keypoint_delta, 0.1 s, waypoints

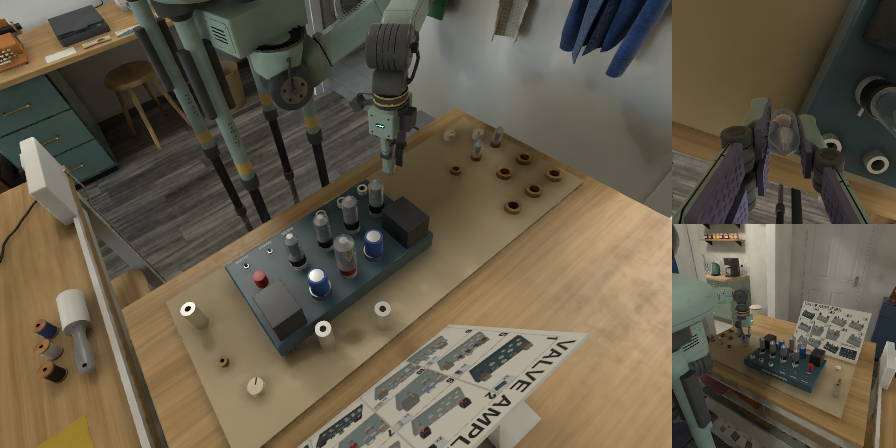R 59 522 585, 1 100 0, -53 1 -85, 19. Base. Camera 655, -9 77 63, 99 12 0

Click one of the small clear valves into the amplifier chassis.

R401480451493500490503500506 B500500500
